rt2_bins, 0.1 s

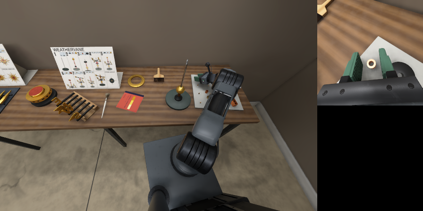R 616 -310 47, 74 42 -53, 50 -87 0, 37. Base. Camera 8 151 718, 52 -12 -84, -22 -98 0

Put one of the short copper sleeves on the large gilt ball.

0 128 128 128 128 128 128 255 128 128 128
